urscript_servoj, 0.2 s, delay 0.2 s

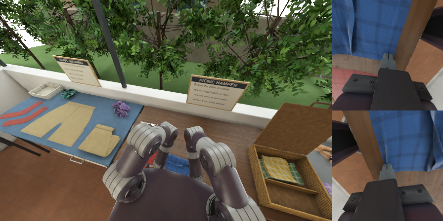R joints -30 70 40 105 0 -35 -59, 200 -108 13, 0 0 -100, 100 -2 0, 2. L joints -25 51 70 81 0 -22 -66, 214 117 13, 0 0 -100, -100 2 0, 2. Torso joints 888. Base. Head 15 48. Camera 17 21 962, 64 17 -74, 26 -97 0
servoj([-0.5282, 1.2247, 0.6928, 1.8321, 0.0064, -0.6100, -1.0253]) # right
rq_move(250) # right
servoj([-0.4357, 0.8867, 1.2253, 1.4203, -0.0052, -0.3889, -1.1523]) # left
rq_move(249) # left
set_torso([0.888])
set_base([0.000, 0.000, 0.0000])
set_head([0.2618, 0.8389])

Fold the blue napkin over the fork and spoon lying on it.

servoj([-0.5267, 1.2213, 0.6917, 1.8338, 0.0067, -0.6066, -1.0272]) # right
rq_move(255) # right
servoj([-0.4346, 0.8813, 1.2253, 1.4251, -0.0064, -0.3880, -1.1523]) # left
rq_move(240) # left
